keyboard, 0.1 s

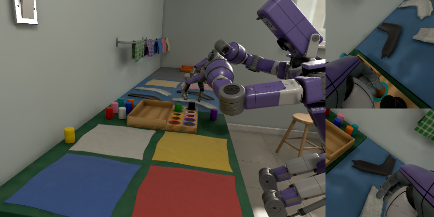R 229 242 1384, 0 100 0, -98 0 18, 50, tips 15 14 124, 21 79 126, 4 79 125, -12 80 122. L 171 299 1186, 0 100 0, 89 0 -46, 50, tips 15 -14 124, 21 -79 125, 4 -79 125, -12 -80 122. Base. Camera 385, 2 29 96, 100 -6 0

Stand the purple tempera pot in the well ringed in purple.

R> x1 L> d11 r4 s8 x1
